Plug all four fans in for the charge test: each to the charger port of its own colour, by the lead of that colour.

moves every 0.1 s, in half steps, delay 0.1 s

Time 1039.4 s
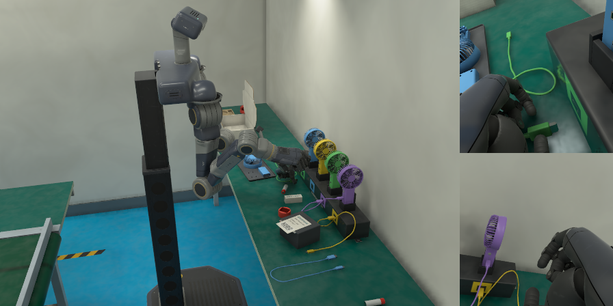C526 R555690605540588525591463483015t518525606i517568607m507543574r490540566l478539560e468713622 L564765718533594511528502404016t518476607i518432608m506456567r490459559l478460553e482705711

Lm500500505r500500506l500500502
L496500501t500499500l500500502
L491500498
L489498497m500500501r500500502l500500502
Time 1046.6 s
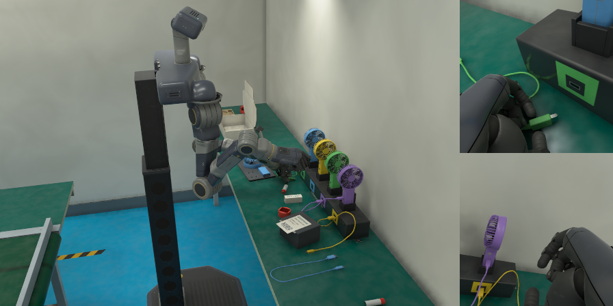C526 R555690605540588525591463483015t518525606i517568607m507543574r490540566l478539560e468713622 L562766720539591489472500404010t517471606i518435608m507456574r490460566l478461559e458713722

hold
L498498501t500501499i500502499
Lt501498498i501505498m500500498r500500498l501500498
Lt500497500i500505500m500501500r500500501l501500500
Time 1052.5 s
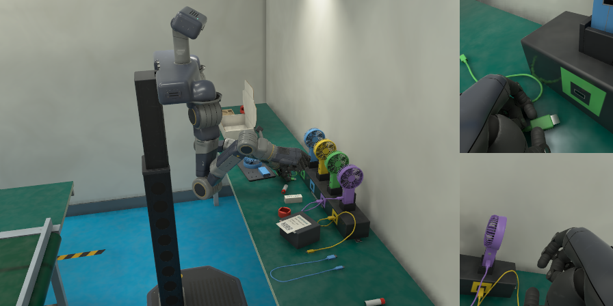C526 R555690605540588525591463483015t518525606i517568607m507543574r490540566l478539560e468713622 L562765722540591491478500403004t518466604i518438607m507457574r490460566l479461559e460712721

L496514501t498504503
L496516501t499500503
L497516503t499499503
L497516503i500501500
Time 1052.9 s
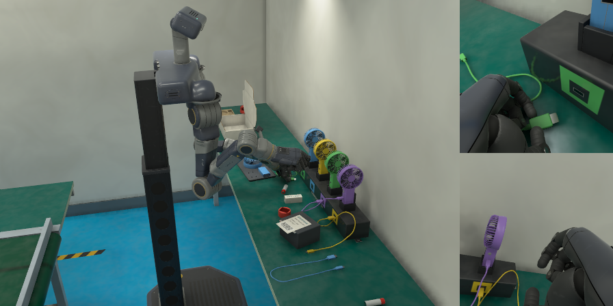C526 R554690605540588525591463483015t518525606i517568607m507543574r490540566l478539560e468713622 L562766722541591491478500403004t518465603i518436608m507457574r490460566l479461559e460712721

Lt499500504i500501500
hold
Lt499501504
Lt499504503i501504498
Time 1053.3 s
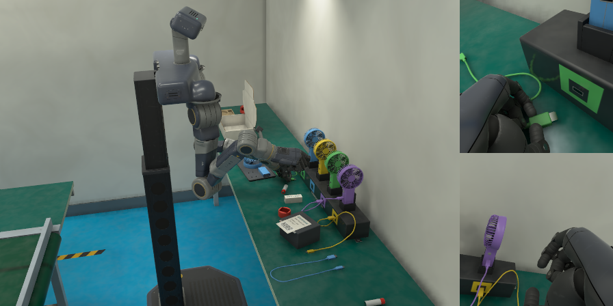C526 R554690605540588525591463483015t518525606i517568607m507543574r490540566l478539560e468713622 L562766721541591491478500403002t519462602i517434609m507457574r490460566l479461559e460712721

Lt500499501i502510495m500499498r500500498l500499498
Lt499496500i502512494m500500497l500500498
L497512503t499499502i501509496m500500498
L496510499t498505504i500503498m500500501r500500501l500500501
L493510498t498510506i500499500r500500502l500500502
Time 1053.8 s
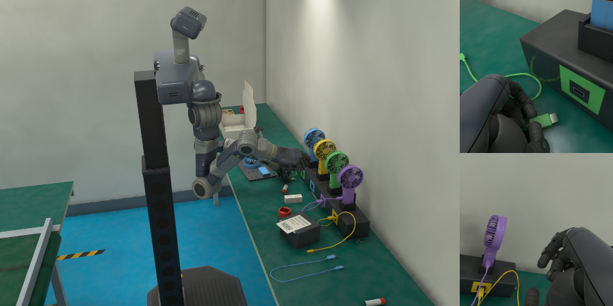C526 R555690605540588525591463483015t518525606i517568607m507543574r490540566l478539560e468713622 L563766722540591491478500402000t520460601i518437608m507457571r491460564l479461557e460712721

Lt498503505i500500501m499500503
Li500500501
L496512501
Lt498501504i500501499
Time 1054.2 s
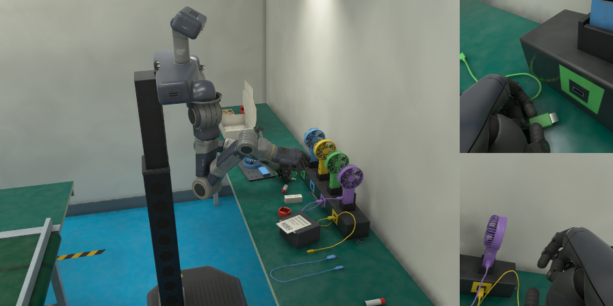C526 R554690605540588525591463483015t518525606i517568607m507543574r490540566l478539560e468713621 L562766721540591491478500403000t519461602i518436609m506457574r491460566l478461559e460712721

hold
hold
L495508504t498511505
L495502505t498513506
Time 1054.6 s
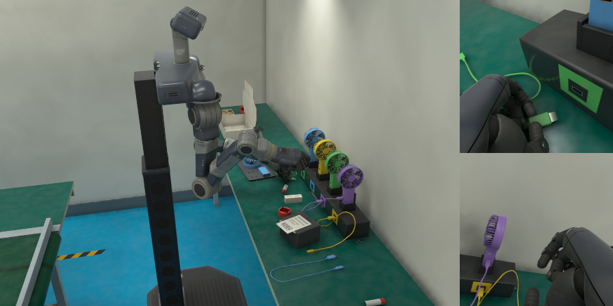C526 R554690605540588525591463483015t518525606i517568607m507543574r490540566l478539560e468713621 L562766721540591491478500403000t519460602i517435609m506457574r491460566l478461559e460712721

L498498509t497514505i500502499
L499494511t497512505
L499494511
L500492506t500499500
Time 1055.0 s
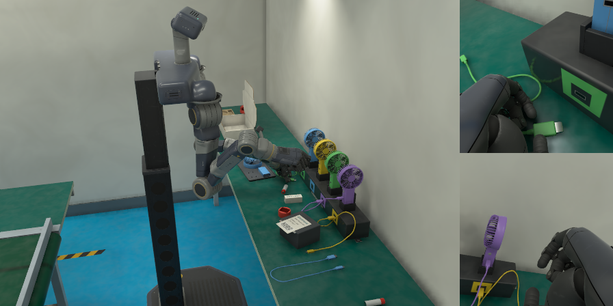C526 R555690605540588525591463483015t518525606i517568607m507543574r490540566l478539560e468713621 L562765723540591491478500402014t516475608i518436608m506457574r491460566l478461559e460712721

Lt501495498
Lt501494498
hold
hold
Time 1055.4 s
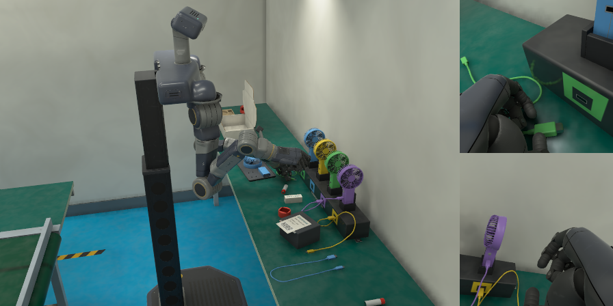C526 R555690605540588525591463483015t518525606i517568607m507543574r490540566l478539560e468713621 L563764723540591491478500402010t517471607i518436608m506457574r491460566l478461559e460712721

hold
hold
L498502499488506503500i500499500
L499504498477514507500
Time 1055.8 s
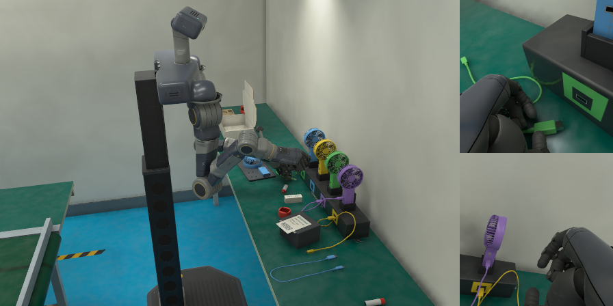C526 R555690605540588525591463483015t518525606i517568607m507543574r490540566l478539560e468713622 L563764723539591490477499403009t517470607i518436608m506457574r491460566l478461559e460712721

L500504500471518508500t500501500
L500502500471518508500
L500502500473516508500
L500502500477514508500
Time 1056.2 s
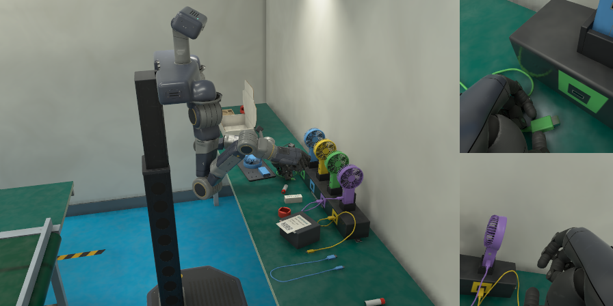C526 R555690605540588525591463483015t518525606i517568607m507543574r490540566l478539560e468713622 L563765722531589466466477409010t517471607i518435608m506457574r491460566l478461559e459713722

hold
L498502499496502501500
hold
Lt500496500i500504501
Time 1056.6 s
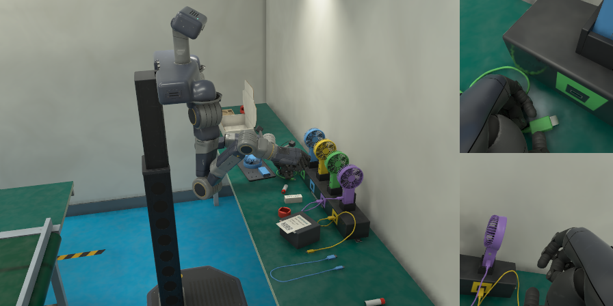C526 R555690605540588525591463483015t518525606i517568607m507543574r490540566l478539560e468713622 L563765722527587458462469413010t517471607i518436607m506457574r491460566l478461559e460712722

Lt500495500
Li500505500
Li501506500
Lt500503499i500501499
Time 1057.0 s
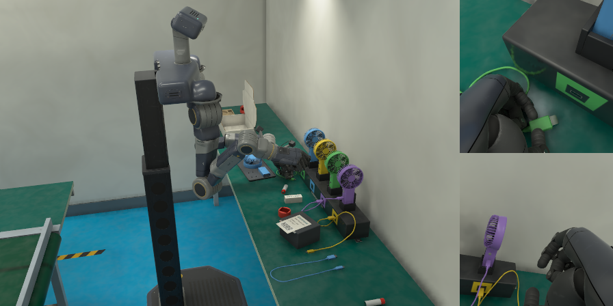C526 R555690605540588525591463483015t518525606i517568607m507543574r490540566l478539560e468713622 L563765722527587458462469413004t517467607i518439609m506457574r491460566l478461559e459712722

Lt501500498i501503498m500500499
Lt501496497i501504497m500500497r500500497l501500498
Lt501494498i501506498
Lm501500497l501499497
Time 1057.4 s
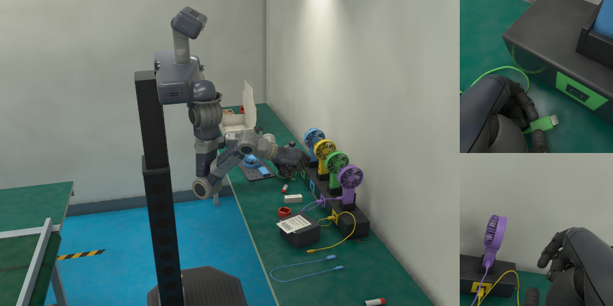C526 R555690605540588525591463483015t518525606i517568607m507543574r490540566l478539560e468713622 L563765721527587458462469413005t518468606i519440608m506457572r491460564l479461558e459712722

Lm501500497r499500497l501500497
Lm500500497
Lm500500497r500500497l500500498
hold
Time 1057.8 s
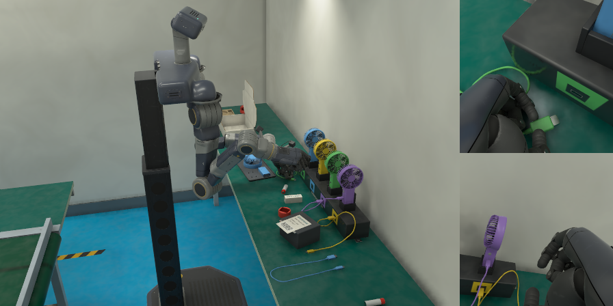C526 R555690605540588525591463483015t518525606i517568607m507543574r490540566l478539560e468713622 L563765722527587458462469413005t518468607i519441608m506457569r490460561l479461555e459712722

Lm500500497r500499497l500500498
L498504499510500497500
L497506497519500493500m500500497r500499497l500499498
L495508495524500489500
L495510495528500488500
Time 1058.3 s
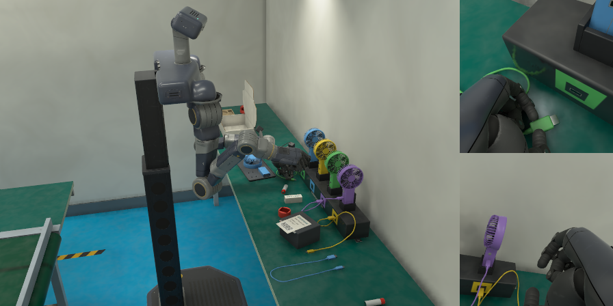C526 R555690605540588525591463483015t518525606i517568607m507543574r490540566l478539560e468713622 L563766721529589464462476411005t518468607i519441608m506457565r490459558l479460553e458713722

L495512497528500490500m500499499r499499499l500499499
L497514497524500491500
L497510497517500493500
L496508499509500495500
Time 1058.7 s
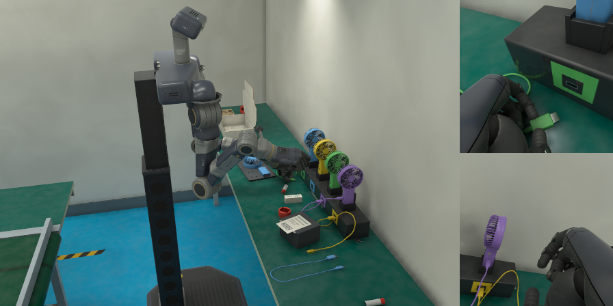C526 R554690605540588525591463483015t518525606i517568607m507543574r490540566l478539560e468713622 L563767721536591482460497408005t519468606i518440608m506456563r490458556l478459551e456713723

hold
hold
Lt498494497i501508496m500499500r500499500
Lt499490495i502512494
Lt499487494i502514492
